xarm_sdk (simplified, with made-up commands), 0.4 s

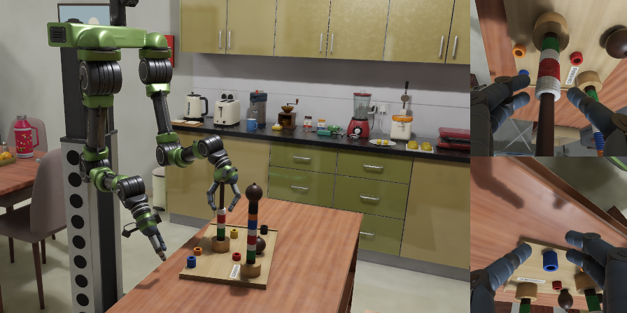R 376 -378 876, 33 21 -92, -54 84 0, 38, tips 0 -28 145, 12 27 147, -12 27 146. L 519 -167 977, 4 -46 -88, 100 9 0, 42, tips 0 30 145, 12 -29 147, -12 -29 147. Camera 922 -1560 1547, -24 94 -25, 97 26 3
right.set_servo_cartesian([376.0, -378.3, 875.7, -179.8, 23.1, -147.4])
right.set_gripper_position(259)
right.move_thumb(0.0, -28.3, 145.5)
right.move_index(11.5, 27.3, 147.1)
right.move_middle(-11.5, 27.1, 146.3)
left.set_servo_cartesian([519.3, -167.5, 977.1, -180.0, 27.8, 95.5])
left.set_gripper_position(284)
left.move_thumb(0.0, 30.0, 145.4)
left.move_index(11.5, -29.2, 146.8)
left.move_middle(-11.5, -29.1, 146.6)

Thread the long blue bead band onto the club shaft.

right.set_servo_cartesian([446.7, -339.4, 875.2, -180.1, 23.5, -133.0])
right.set_gripper_position(257)
right.move_thumb(0.0, -28.1, 146.0)
right.move_index(11.5, 26.8, 146.7)
right.move_middle(-11.5, 26.9, 146.7)
left.set_servo_cartesian([537.4, -111.3, 950.7, -179.9, 26.3, 97.8])
left.set_gripper_position(285)
left.move_thumb(0.0, 29.6, 145.3)
left.move_index(11.5, -28.2, 146.8)
left.move_middle(-11.5, -28.8, 146.5)
